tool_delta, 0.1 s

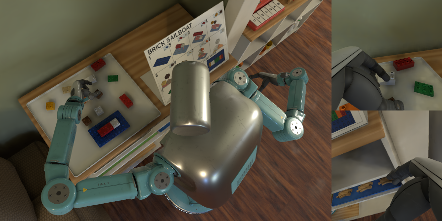R 495 1085 546, -70 55 -45, -26 40 88, 96, tips 15 -12 123, 21 106 124, 4 106 125. L -256 961 464, 50 74 45, 67 -1 -74, 27, tips 15 -18 124, 15 -76 126, 7 -43 74. Base. Camera 1823, 5 93 36, 100 -6 0

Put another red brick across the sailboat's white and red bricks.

R500500500t500500500 L515449514503502498499t500500500i500500500m499500500 B500500500
